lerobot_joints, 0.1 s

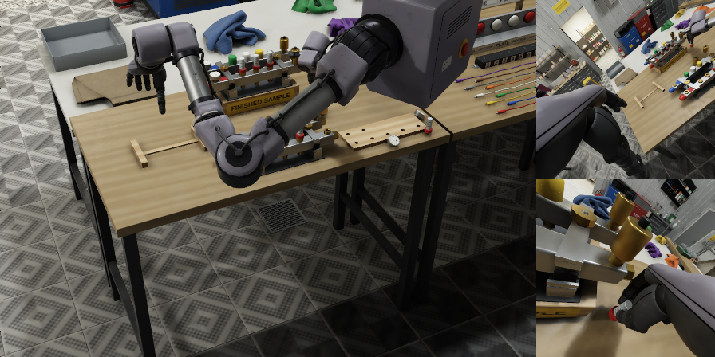R joints 27 10 47 -26 -56 68, 578 -456 69, 0 1 -100, 50 -86 -1, 8, tips 15 36 124, 21 59 125, 5 59 125, -11 40 61, -27 37 56. L joints 23 63 119 80 -86 -3, 480 400 458, 0 0 -100, -82 57 0, 96, tips 15 12 123, 26 -105 124, 5 -106 125, -16 -106 122, -40 -102 103. Torso joints 704. Base. Camera -590 1421 1335, 46 -64 -61, -81 -58 -1
{"right_j1.pos": 27.3, "right_j2.pos": 10.0, "right_j3.pos": 47.3, "right_j4.pos": -25.7, "right_j5.pos": -56.3, "right_j6.pos": 67.8, "right_grip.pos": 9, "right_thumb_x.pos": 15.2, "right_thumb_y.pos": 35.6, "right_thumb_z.pos": 123.6, "right_index_x.pos": 21.5, "right_index_y.pos": 58.9, "right_index_z.pos": 125.2, "right_middle_x.pos": 5.0, "right_middle_y.pos": 59.1, "right_middle_z.pos": 124.9, "right_ring_x.pos": -11.4, "right_ring_y.pos": 39.9, "right_ring_z.pos": 61.2, "right_little_x.pos": -27.1, "right_little_y.pos": 37.4, "right_little_z.pos": 56.2, "left_j1.pos": 23.0, "left_j2.pos": 62.7, "left_j3.pos": 118.9, "left_j4.pos": 80.2, "left_j5.pos": -86.2, "left_j6.pos": -3.4, "left_grip.pos": 100, "left_thumb_x.pos": 15.0, "left_thumb_y.pos": 12.0, "left_thumb_z.pos": 123.1, "left_index_x.pos": 25.9, "left_index_y.pos": -105.4, "left_index_z.pos": 124.4, "left_middle_x.pos": 5.0, "left_middle_y.pos": -106.2, "left_middle_z.pos": 125.3, "left_ring_x.pos": -16.1, "left_ring_y.pos": -106.3, "left_ring_z.pos": 121.7, "left_little_x.pos": -39.7, "left_little_y.pos": -102.0, "left_little_z.pos": 103.2, "t1.pos": 703.5, "forward.pos": 0.0, "left.pos": 0.0, "turn_left.pos": 0.0}

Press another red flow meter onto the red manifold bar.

{"right_j1.pos": 25.9, "right_j2.pos": 10.5, "right_j3.pos": 56.2, "right_j4.pos": -23.1, "right_j5.pos": -63.1, "right_j6.pos": 64.0, "right_grip.pos": 0, "right_thumb_x.pos": 17.1, "right_thumb_y.pos": 54.2, "right_thumb_z.pos": 116.9, "right_index_x.pos": 20.5, "right_index_y.pos": 47.9, "right_index_z.pos": 121.1, "right_middle_x.pos": 5.0, "right_middle_y.pos": 49.0, "right_middle_z.pos": 120.1, "right_ring_x.pos": -11.4, "right_ring_y.pos": 39.9, "right_ring_z.pos": 58.2, "right_little_x.pos": -27.1, "right_little_y.pos": 37.4, "right_little_z.pos": 54.6, "left_j1.pos": 23.0, "left_j2.pos": 62.6, "left_j3.pos": 118.9, "left_j4.pos": 80.1, "left_j5.pos": -86.2, "left_j6.pos": -3.4, "left_grip.pos": 100, "left_thumb_x.pos": 15.0, "left_thumb_y.pos": 11.9, "left_thumb_z.pos": 123.1, "left_index_x.pos": 25.9, "left_index_y.pos": -105.4, "left_index_z.pos": 124.4, "left_middle_x.pos": 5.0, "left_middle_y.pos": -106.2, "left_middle_z.pos": 125.3, "left_ring_x.pos": -16.1, "left_ring_y.pos": -106.3, "left_ring_z.pos": 121.7, "left_little_x.pos": -39.7, "left_little_y.pos": -102.0, "left_little_z.pos": 103.2, "t1.pos": 703.5, "forward.pos": 0.0, "left.pos": 0.1, "turn_left.pos": 0.0}
